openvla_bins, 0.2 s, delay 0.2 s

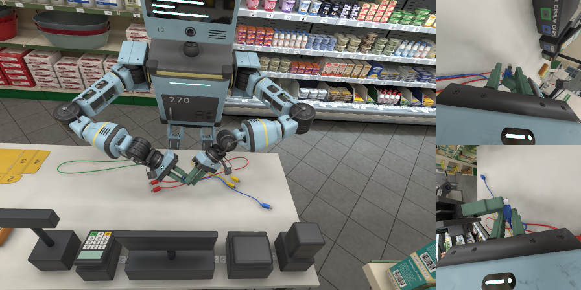R -130 132 901, 74 56 39, -65 75 16, 15. L -103 139 887, -65 75 16, -52 -29 -80, 29. Base. Camera 1665, 9 -73 -68

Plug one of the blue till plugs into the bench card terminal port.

104 135 119 121 126 147 0 136 122 126 136 152 125 78 128 128 128
